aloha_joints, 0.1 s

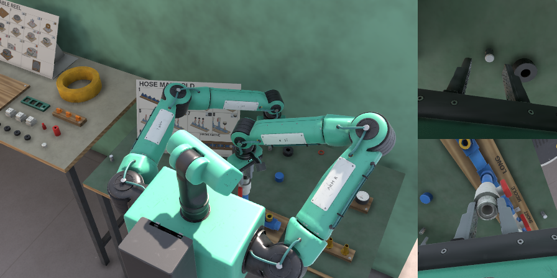R joints 128 16 -105 124 -60 69 29, 360 5 228, 1 0 -100, -93 37 -1, 29. L joints 96 14 -110 68 -78 76 -99, 705 60 59, 0 0 -100, 49 -87 -1, 46. Torso joints 546. Base. Camera -550 -434 1443, 59 37 -71, 49 -87 -5
[1.672, 0.241, -1.916, 1.181, -1.353, 1.318, -1.729, 0.42, 2.239, 0.280, -1.837, 2.163, -1.049, 1.199, 0.503, 0.27, 0.546, 0.000, 0.000, 0.000]

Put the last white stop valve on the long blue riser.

[1.654, 0.232, -1.919, 1.155, -1.359, 1.310, -1.744, 0.42, 2.236, 0.286, -1.838, 2.165, -1.055, 1.193, 0.502, 0.42, 0.546, 0.000, 0.000, 0.000]
